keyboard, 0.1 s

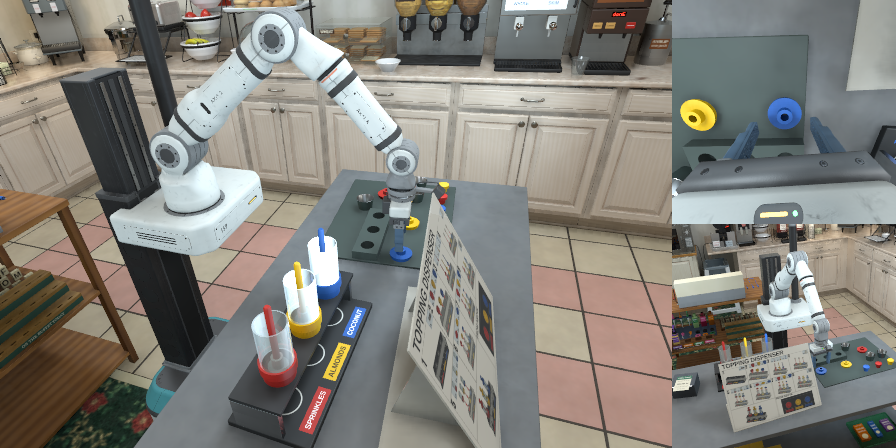R 130 623 891, 0 100 1, -22 1 -98, 74. Base. Camera 690, -3 54 84, 100 6 0

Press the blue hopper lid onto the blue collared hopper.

-
